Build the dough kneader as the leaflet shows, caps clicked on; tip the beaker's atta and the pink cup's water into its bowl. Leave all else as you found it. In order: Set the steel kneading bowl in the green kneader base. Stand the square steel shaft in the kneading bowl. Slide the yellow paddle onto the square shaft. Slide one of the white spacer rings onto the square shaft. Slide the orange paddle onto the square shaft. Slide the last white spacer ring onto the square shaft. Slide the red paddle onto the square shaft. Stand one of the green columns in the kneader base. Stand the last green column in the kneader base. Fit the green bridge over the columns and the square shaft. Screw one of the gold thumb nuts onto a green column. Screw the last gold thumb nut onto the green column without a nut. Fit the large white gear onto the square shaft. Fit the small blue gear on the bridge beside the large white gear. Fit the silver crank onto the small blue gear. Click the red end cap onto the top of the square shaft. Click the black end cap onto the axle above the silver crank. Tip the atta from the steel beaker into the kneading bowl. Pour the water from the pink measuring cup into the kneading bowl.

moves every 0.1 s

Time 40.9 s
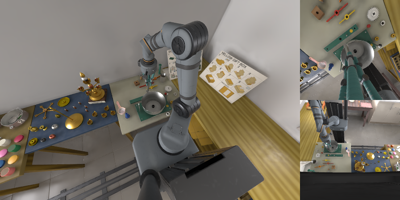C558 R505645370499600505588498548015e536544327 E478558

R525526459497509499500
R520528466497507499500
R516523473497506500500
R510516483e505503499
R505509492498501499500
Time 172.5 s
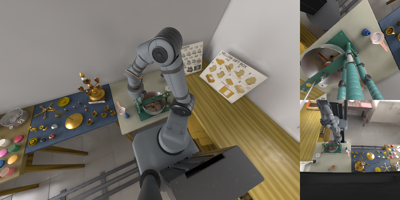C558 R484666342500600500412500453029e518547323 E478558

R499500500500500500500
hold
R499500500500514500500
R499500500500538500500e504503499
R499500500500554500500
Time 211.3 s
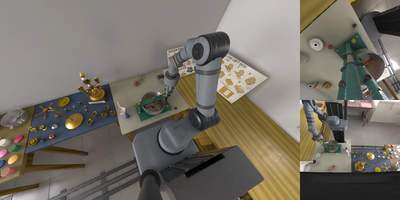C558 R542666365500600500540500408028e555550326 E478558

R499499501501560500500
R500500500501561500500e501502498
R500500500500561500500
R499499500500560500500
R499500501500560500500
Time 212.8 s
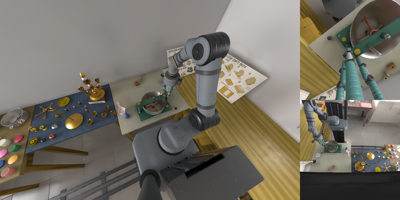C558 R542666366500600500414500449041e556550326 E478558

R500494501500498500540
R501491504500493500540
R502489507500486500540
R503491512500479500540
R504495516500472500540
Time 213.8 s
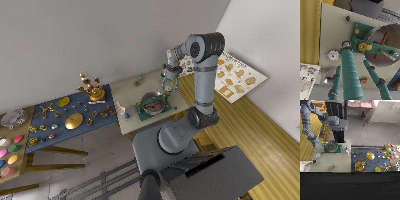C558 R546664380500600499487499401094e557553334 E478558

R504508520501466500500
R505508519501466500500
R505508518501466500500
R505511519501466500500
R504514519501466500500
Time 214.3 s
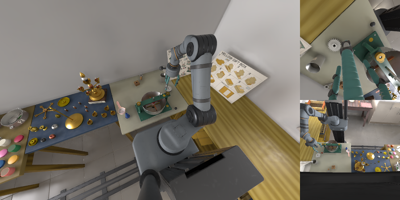C558 R548669390500600500549500413094e556559343 E478558

R504517519500466500500
R505520519500466500500
R505522519501466500500
R505523519501466500500e502521515
R505522519501467500500
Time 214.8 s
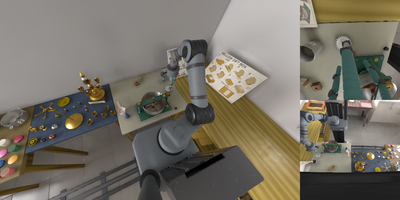C558 R551679399500600500589500455094e557569353 E478558

R505521517501469500500
R503518515501474500500
R503514512501480500500
R502509507501487500500
R501504503500493500500
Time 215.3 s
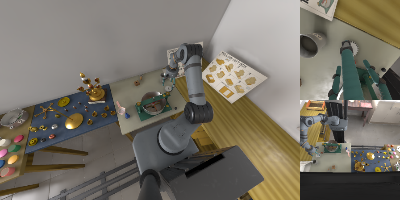C558 R553688406500600500600500497094e557577360 E478558

R500501501
hold
hold
hold
R501504500501502500500
R502508500500504500500
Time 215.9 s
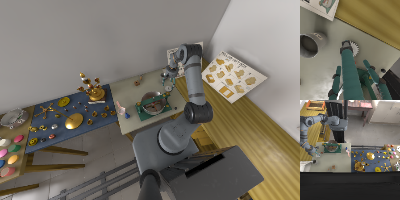C558 R553689407500600501600500498094e557578361 E478558

R503514500500506500500
R503519502500507500500
R502522501500506500500
R501521501501504500500
R501518500
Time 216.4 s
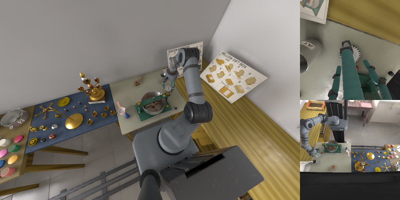C558 R554699407500600501599500488094e557584364 E478558

R501513499
R500508500500500500500
R500504501
R500502501
hold
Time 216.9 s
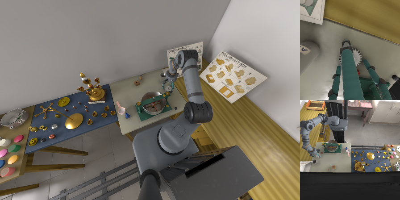C558 R554703407500600501599500487094e557587365 E478558

hold
R499500499500500500473
hold
R500500500
hold
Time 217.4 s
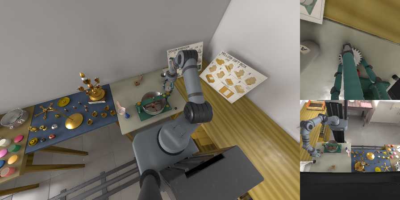C558 R554703407500600501599500487079e557587365 E478558

hold
hold
R500499500
R500496500
R499491499
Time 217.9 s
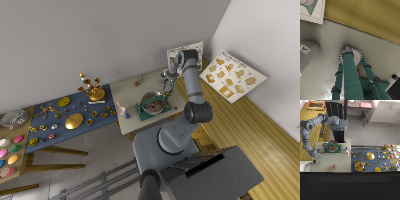C558 R554703407500600501599500487073e557587365 E478558

R496482495
R493473490
R488464484500499500500
R483458478e494468474
R481456475499498500500
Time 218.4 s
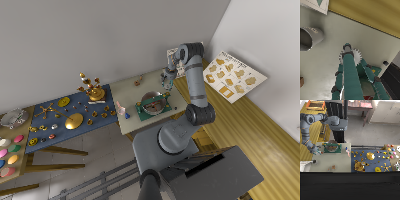C558 R548685399500600502599500489073e555573356 E478558

R480456474
R479456474498499500500
R478456473498498500500
R477457471
R476459470499499500500
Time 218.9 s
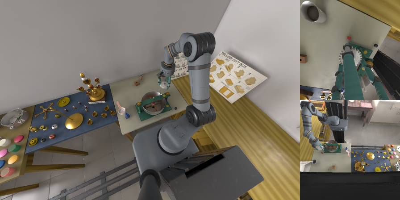C558 R536661385500600502600500492073e552555338 E478558

R475462468499498500500
R473466467
R472473466498498500500
R472480465499497500500
R475490469499498500500
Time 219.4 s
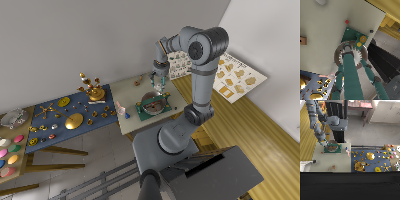C558 R522646366500600502600500496073e549545321 E478558

R480497475
R487501485499499500500
R493502493
hold
R499500499499500501500
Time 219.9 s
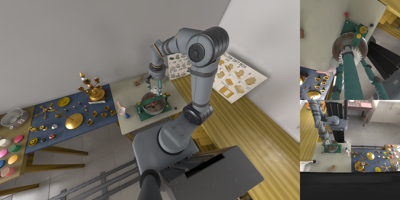C558 R517646360500600501600500497073e548544318 E478558

R500500500
hold
hold
R499502499
R499504497
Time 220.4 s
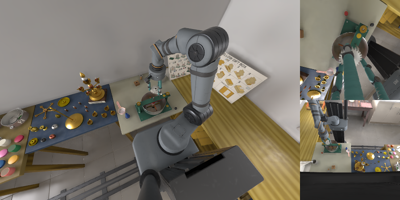C558 R517647360500600500600500497073e548544318 E478558

R498508494501499500500
R497511492
R495513491500499500500
R495514490500499500500
R496515491
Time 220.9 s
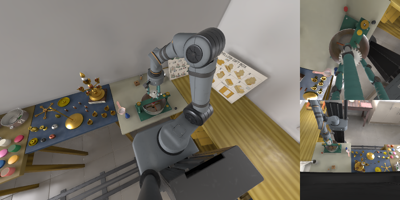C558 R514653355500600501600500499073e546545318 E478558

R497515492500499500500e496506499
R498514494
R499512496
R499510499
R499509500
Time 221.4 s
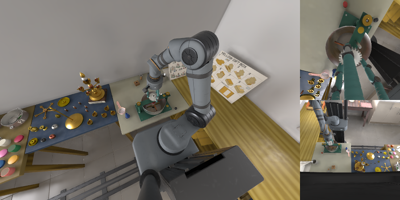C558 R513660353500600501600500499073e543547319 E478558

R500508500
R501508500
R500507500
R500507500
R500507500
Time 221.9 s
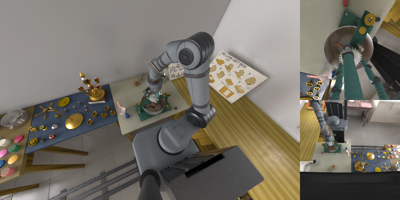C558 R514665353500600501600500499073e542549321 E478558

R500507500
R500506501
R500506500
R500505500
hold
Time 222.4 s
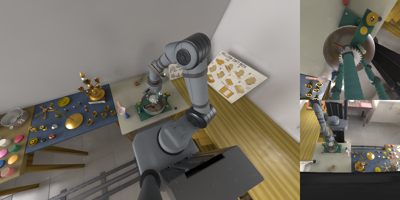C558 R513667354500600501600500499073e540550323 E478558

R500502500
hold
hold
R500502500500500500514
hold
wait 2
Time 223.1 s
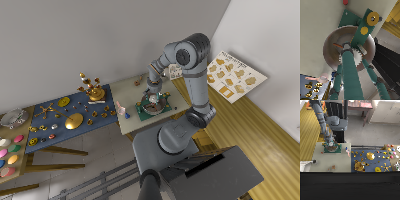C558 R513668353500600501600500499087e540550323 E478558

hold
hold
R500499500
R500496500
R498490499
R494484498500499500500
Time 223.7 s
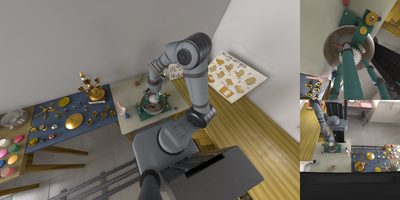C558 R513666353500600501600500499087e541549322 E478558

R484482494500496500465
R472482489500494500500
R461488484500493499500
R454496481500491499500
R451503481500490500500
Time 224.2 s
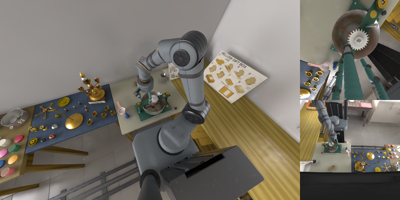C558 R496658347500600502599499511068e534547319 E478558

R450508481499490500500
R451513481499490501500
R453519481500490501500
R456525482500491501500
R459529484500492501500
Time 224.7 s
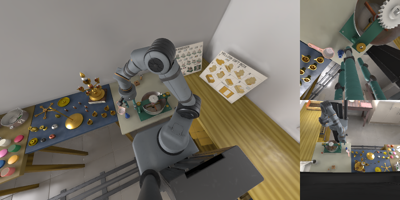C558 R470667336501600501596499529052e512554320 E478558

R465528487500493501500e467522499
R473524490500494501500e475522498
R482517493500496501500e482515499
R490509497
R496504499
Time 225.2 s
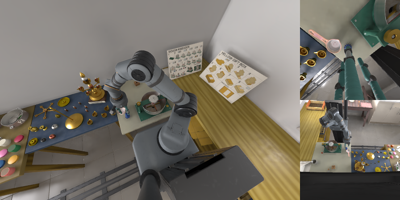C558 R457678331501600501593499538052e498563320 E478558

R499501500
hold
hold
R500504501
R500509501499499500500
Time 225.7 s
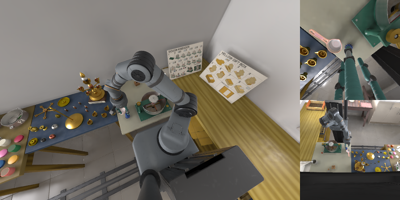C558 R457679331500600501593500538052e498564320 E478558

R500515501
R500521501
R501524501500500501500
R500524500
R500523500
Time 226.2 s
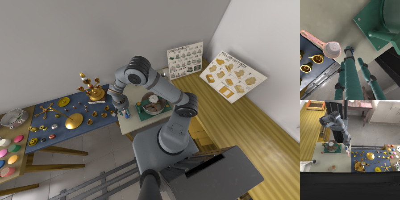C558 R457689332500600500592500538052e494571321 E478558

R499521500
R500517500
R501513500
R500508500
R500504500500500500463
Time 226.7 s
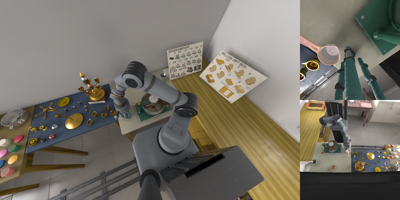C558 R457699332500600500592500538052e490576322 E478558

hold
hold
hold
hold
hold
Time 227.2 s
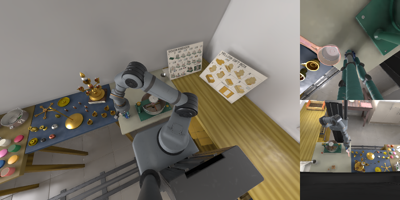C558 R457699332500600500592500539028e490577322 E478558

hold
hold
hold
R500496500
R501490500
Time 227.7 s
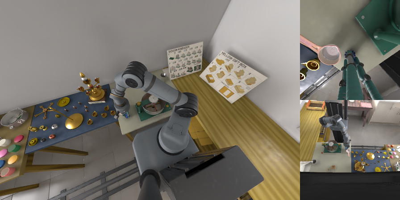C558 R457698332499600500592500539024e491576322 E478558

R505479502
R509469503
R514458506500499500500
R519451508
R521447510499499499500
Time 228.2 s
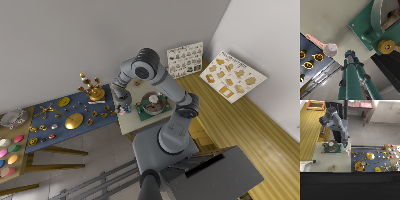C558 R464676335498600500592501540024e502562321 E478558

R523447510499498499500
R526450511500498499500
R529454513500498499500
R536462516500497498500
R543470520500497498500
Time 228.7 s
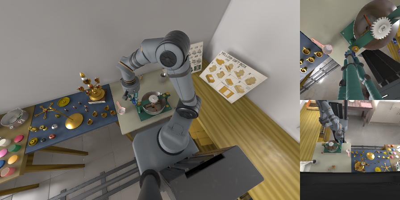C558 R481652342499600500590501544023e524547319 E478558

R548477522500497499500
R551482523500497499500
R553483523500496499500
R553484523500496499500
R551484523500497499500
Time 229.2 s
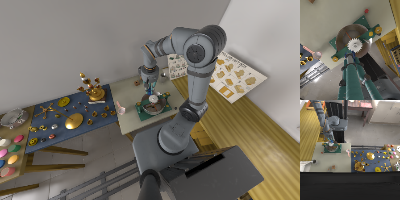C558 R508642354499600500587501550023e544542316 E478558

R549485522500497499500
R541487519501497499500
R532490515501498499500
R520493510500498499500
R510497505500499499500
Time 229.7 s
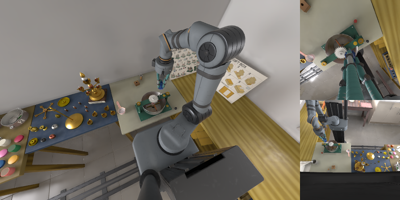C558 R525636362499600500584501554023e553541313 E478558

hold
hold
R500500500
hold
hold
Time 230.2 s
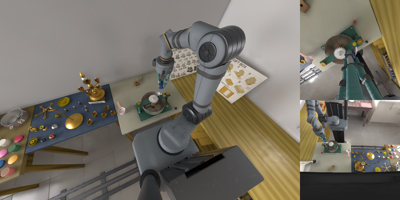C558 R527636362500600501584500554024e554541313 E478558

R499501499
R499503497500501500500
R499507495500502500500
R499510494500503500500
R499512494500503500500
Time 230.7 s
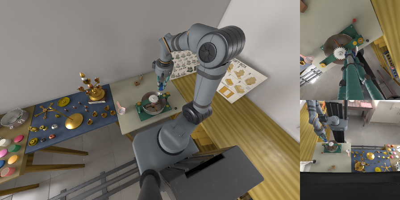C558 R526640360500600501586500551024e554541313 E478558

R499512495500502500500
R499511496
R500510498e500506503
R500509500e500505503
R501508499500500500500
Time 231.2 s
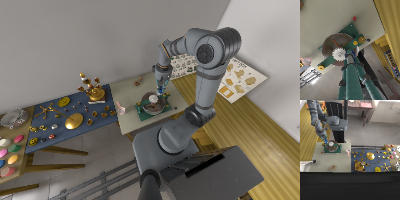C558 R526645359500600500587500549024e553543315 E478558

R500506500
R499505501
R500504500
hold
R500501500
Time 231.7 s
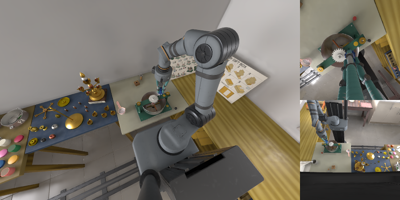C558 R526648359500600501587500550024e552543315 E478558

hold
hold
hold
R500502500
R500505500
R500510500
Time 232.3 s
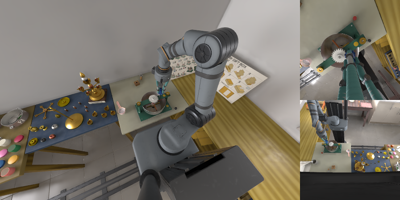C558 R526649359500600500587500549024e552543316 E478558

R500514500
R500518500
R500519500
R500518500
R501515500
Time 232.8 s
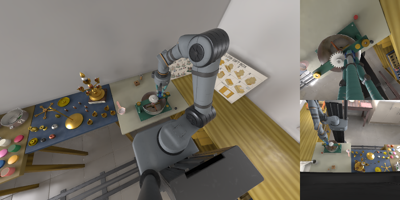C558 R526658359500600500587500550024e549546320 E478558

R500512500
R500509500
R500505500
R500502500
R500501500
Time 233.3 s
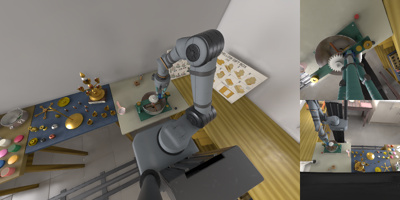C558 R526663359500600501587500550024e548547322 E478558

hold
hold
R500501500500500500514
hold
hold
hold
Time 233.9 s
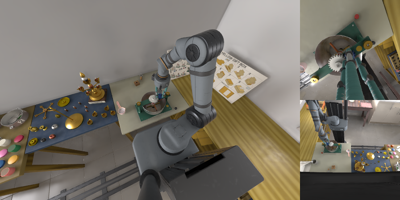C558 R526663359500600501587500550038e548547322 E478558

hold
hold
R500498500
R500495500
R500488501
R500478501
